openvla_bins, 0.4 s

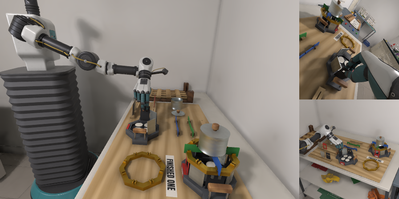R -20 36 723, -4 97 23, -8 23 -97, 0, tips 14 42 124, 24 54 125, 5 54 125, -10 43 56, -22 42 51. Base. Camera 391, 1 -94 -35

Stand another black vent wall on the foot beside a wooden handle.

127 131 131 128 128 128 0 128 128 128 128 128 128 128 128 128 128 128 128 128 128 128 128 128 128
